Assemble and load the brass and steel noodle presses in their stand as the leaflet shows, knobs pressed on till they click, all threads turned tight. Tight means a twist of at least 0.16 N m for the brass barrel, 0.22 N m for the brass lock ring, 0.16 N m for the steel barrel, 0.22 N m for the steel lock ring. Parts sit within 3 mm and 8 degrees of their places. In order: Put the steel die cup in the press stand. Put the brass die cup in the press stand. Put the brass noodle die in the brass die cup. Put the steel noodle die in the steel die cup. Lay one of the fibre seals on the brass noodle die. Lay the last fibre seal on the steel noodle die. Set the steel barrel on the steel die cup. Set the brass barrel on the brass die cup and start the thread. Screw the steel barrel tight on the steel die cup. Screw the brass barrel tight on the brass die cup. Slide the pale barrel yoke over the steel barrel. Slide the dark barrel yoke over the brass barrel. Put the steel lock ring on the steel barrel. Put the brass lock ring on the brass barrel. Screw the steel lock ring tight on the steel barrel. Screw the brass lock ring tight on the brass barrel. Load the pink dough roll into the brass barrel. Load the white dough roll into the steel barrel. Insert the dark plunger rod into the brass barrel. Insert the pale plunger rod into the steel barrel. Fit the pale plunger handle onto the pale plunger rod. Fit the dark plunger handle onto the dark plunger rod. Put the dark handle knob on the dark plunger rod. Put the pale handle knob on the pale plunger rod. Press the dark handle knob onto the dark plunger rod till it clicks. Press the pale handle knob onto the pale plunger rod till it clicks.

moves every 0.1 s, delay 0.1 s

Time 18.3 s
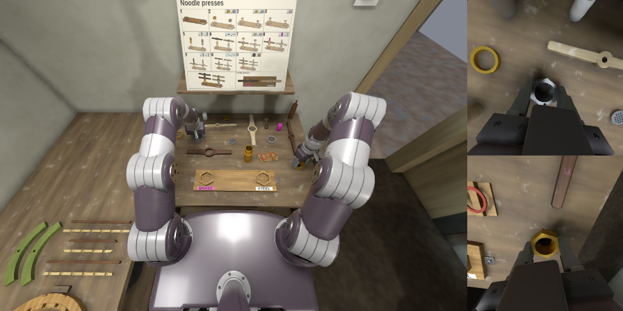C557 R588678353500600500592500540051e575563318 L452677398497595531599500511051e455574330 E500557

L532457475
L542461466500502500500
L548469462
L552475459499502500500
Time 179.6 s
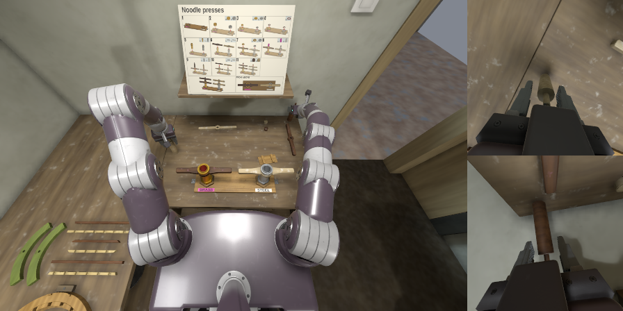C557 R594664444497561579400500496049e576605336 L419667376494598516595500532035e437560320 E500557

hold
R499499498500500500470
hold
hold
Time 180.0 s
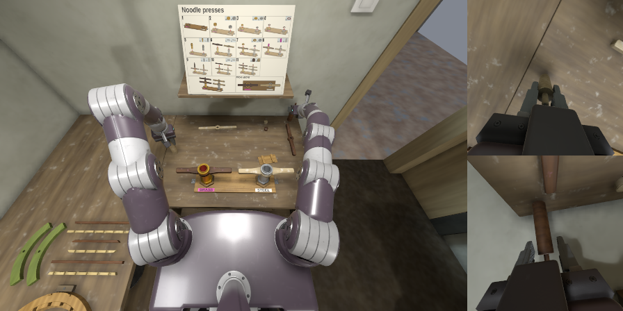C557 R593664444497561579400500496032e576605336 L419667376494598516595500532029e437560321 E500557

hold
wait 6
R498491496500499500500
R496483492500498500500
R488478480500495500500
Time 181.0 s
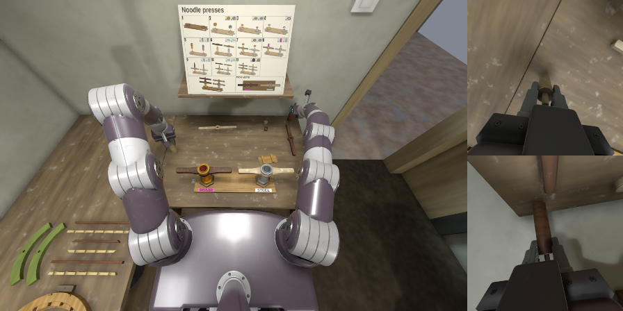C557 R593663444497561579400500496029e576604336 L419667376494598516595500532029e437560320 E500557

R479479466500492500500
R471478454500488500500 L500499499
R466479447499485501500
R465479444499484501500
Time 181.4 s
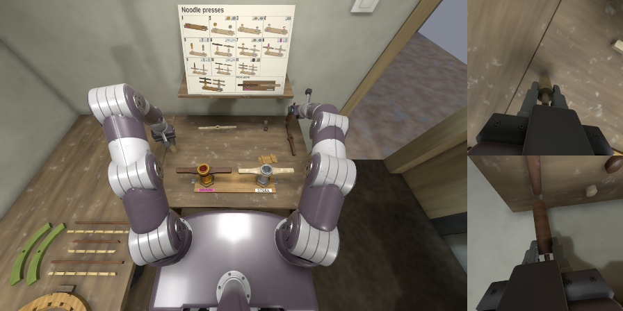C557 R586655431489561579401501486029e574586328 L419667376494598516595500532029e437560320 E500557

R464480444499483501500
R463480445499481500500
R461479446499480500500
R460478449499480501500
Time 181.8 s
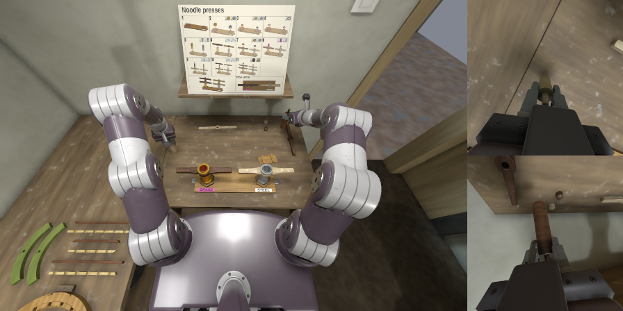C557 R571646408471561574407501463029e570569314 L419667376494599516595500532029e437560321 E500557

R457476450499480501500
R455473454499480501500
R453471457499479501500
R451469462499478501500
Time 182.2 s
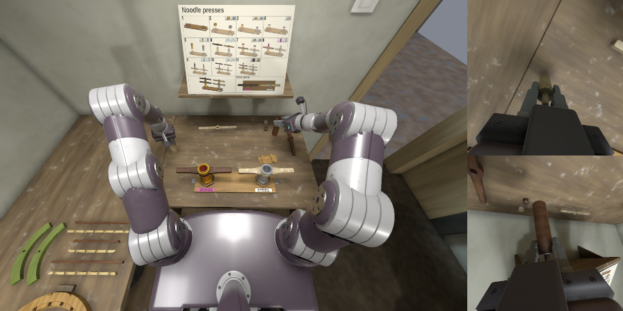C556 R553636387452561563420501439029e565556301 L419667376494598516595500532029e437560321 E500557

R449468466499479501500
R447470468499479500500
R444475467500479500500
R442481466500479501500e484486490 Le500501499
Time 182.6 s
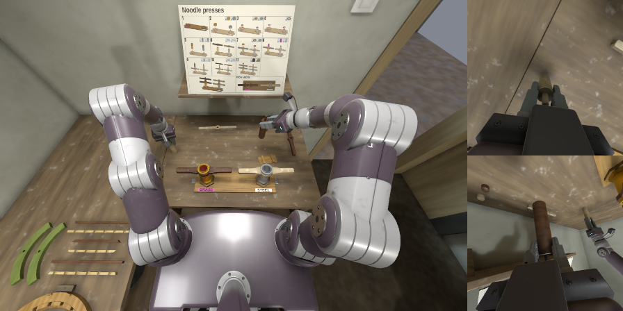C556 R532624372436562546441501419029e558547292 L419667376494598516595500532029e437560321 E500557

R442486465499480501500e485489493
R442492464499480501500e485490496 Le500501499
R443495463500481501500e485494498
R444499463500482501500e484498497
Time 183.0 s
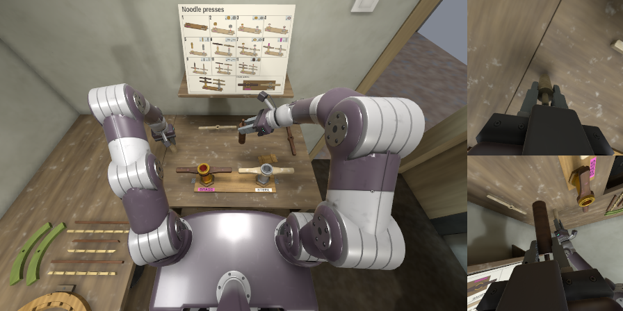C556 R508618357426562526467501406029e552541288 L419667376494598516595500532029e437560321 E500557

R444501462500482501500e483500499
R445504463499483501500
R446506464499485500500
R453507468500488500500
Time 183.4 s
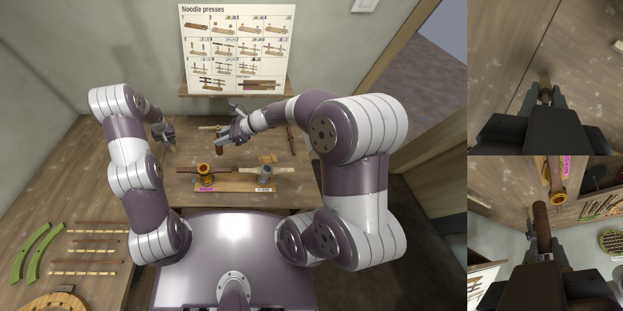C556 R487618344422561509489501401029e544541287 L419667376494598516595500532029e438560321 E500557

R463508474500490501500
R477510483500493501500
R489511491
R497507496
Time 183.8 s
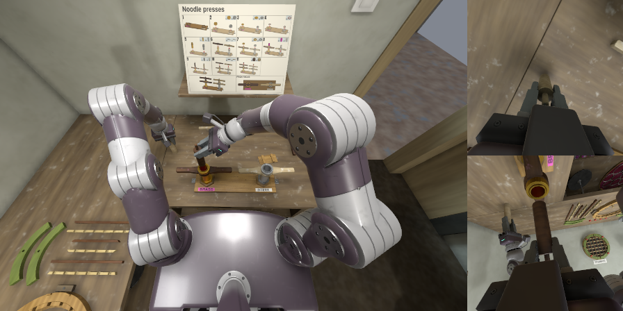C556 R468622331421562495506500400029e538543288 L419667376494598516595500532029e438560321 E500557

R500502498
R501499499500499500500
R501499499
hold
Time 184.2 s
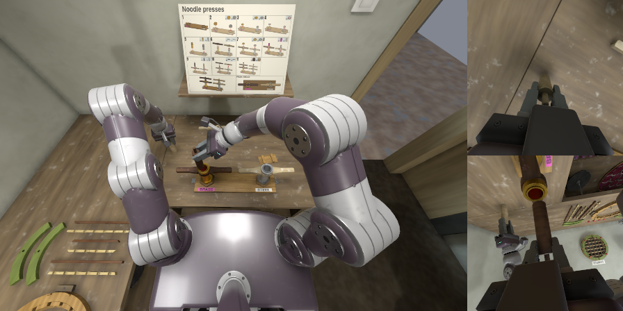C556 R467625331421561494507500400029e537544289 L419667376494598516595500532029e438560321 E500557

hold
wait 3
R502499500
hold
hold
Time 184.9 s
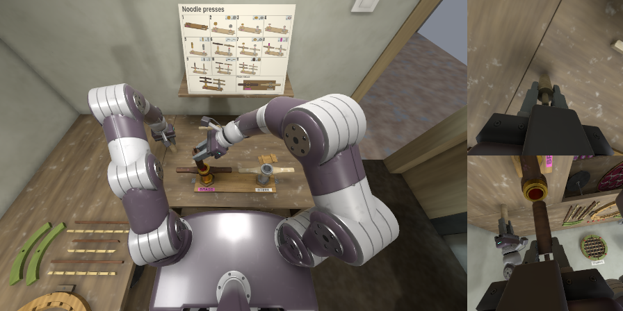C556 R467625331421561494508500400029e537544289 L419667376494598516595500532029e438560321 E500557

hold
R504504500
R508508500
R507509500
R504508500
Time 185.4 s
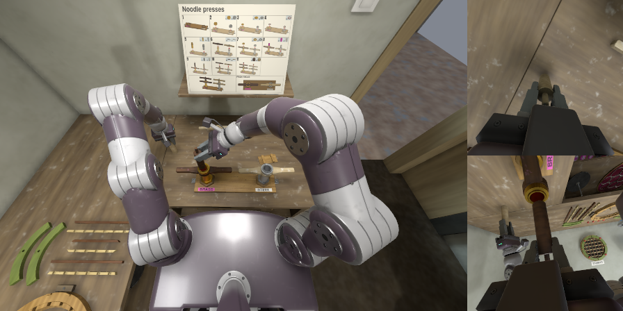C556 R468626331421561494508500400029e537545290 L419667376494598516595500532029e438560321 E500557

R501508499
R500510499
R501517499
R501523498
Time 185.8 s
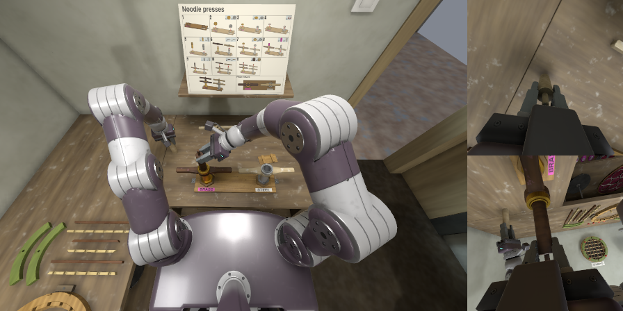C556 R469631331421562494508500400029e536546292 L419667376494598516595500532029e438560321 E500557

R501526498
R501526499
R502521499
R502515499
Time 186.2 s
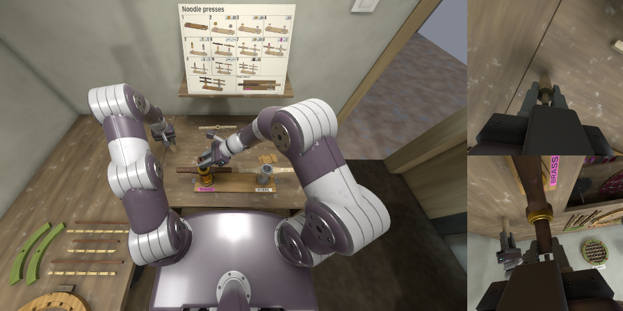C556 R469642331421561493508500400029e534552297 L419667376494598516595500532029e438560321 E500557

R501508498
R501502499
hold
hold
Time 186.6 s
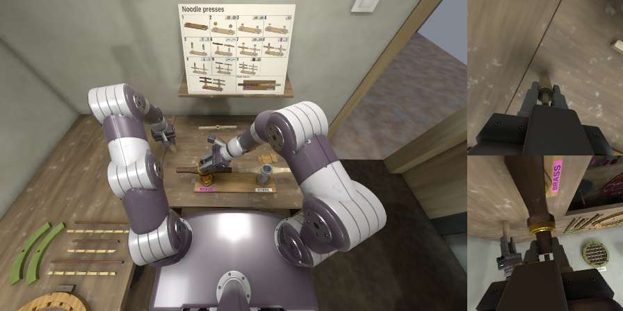C556 R469646331421561494508500400029e533555299 L419667376494598516595500532029e438560321 E500557

R501499499500500500515
hold
hold
hold
